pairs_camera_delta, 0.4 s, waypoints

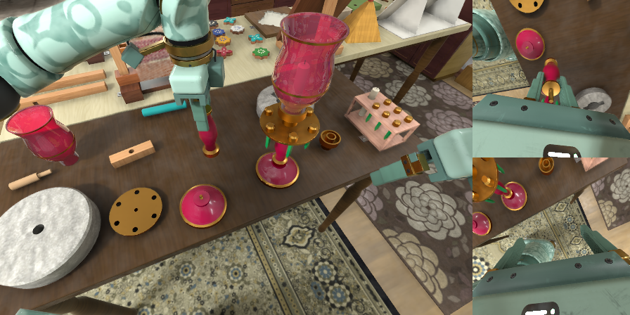R 272 23 344, -5 30 95, 99 -11 9, 110. L -61 -76 435, 4 62 78, 7 -78 62, 30. Base. Camera 505, 0 -60 -80

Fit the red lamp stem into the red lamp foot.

R: position x=+0 y=-1 z=-1 rotation rx=+0.6 ry=+0.0 rz=+0.0 | L: position x=-13 y=+52 z=-34 rotation rx=-0.1 ry=-20.1 rz=-23.1 grip=-10 | base forward=+0 left=+0 turn_left=+0.0
